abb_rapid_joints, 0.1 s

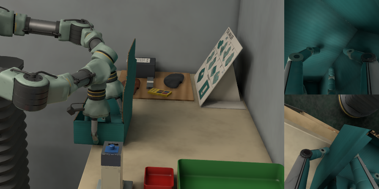R joints 77 28 -85 93 -137 109 121, 522 -130 21, 0 -1 -100, 4 100 -1, 3, tips 0 -15 144, 5 5 142, -4 5 141. L joints 83 16 -94 84 -137 94 101, 583 35 32, 24 -1 -97, 52 85 12, 70, tips 0 43 147, 37 -21 146, -37 -21 146. Torso joints 316. Base. Camera 723 -1579 707, -3 94 -34, 100 5 3
T_ROB_R: MoveAbsJ [76.9,28.4,-84.6,92.6,-137.2,109.0,121.1], vmax, fine, tool0;
T_ROB_R: g_MoveTo 2.9;
T_ROB_R: Set_thumb [0.0,-14.6,143.7];
T_ROB_R: Set_index [5.2,4.9,141.6];
T_ROB_R: Set_middle [-4.4,5.0,140.9];
T_ROB_L: MoveAbsJ [83.2,15.6,-93.6,84.4,-137.3,94.0,100.8], vmax, fine, tool0;
T_ROB_L: g_MoveTo 69.7;
T_ROB_L: Set_thumb [0.0,42.8,146.6];
T_ROB_L: Set_index [37.2,-21.2,146.2];
T_ROB_L: Set_middle [-37.1,-21.5,146.4];
Set_torso [316.4];
Set_base [0.0,0.0,0.0];

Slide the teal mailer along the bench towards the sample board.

T_ROB_R: MoveAbsJ [77.2,27.3,-85.0,88.7,-136.3,107.9,117.5], vmax, fine, tool0;
T_ROB_R: g_MoveTo 14.9;
T_ROB_R: Set_thumb [0.0,8.6,130.1];
T_ROB_R: Set_index [-16.6,-9.5,122.5];
T_ROB_R: Set_middle [15.9,-9.4,123.2];
T_ROB_L: MoveAbsJ [83.0,15.1,-93.5,82.3,-138.2,92.9,101.0], vmax, fine, tool0;
T_ROB_L: g_MoveTo 69.6;
T_ROB_L: Set_thumb [0.0,42.5,146.9];
T_ROB_L: Set_index [36.9,-21.1,146.3];
T_ROB_L: Set_middle [-37.2,-21.6,146.3];
Set_base [-0.1,-0.2,0.0];
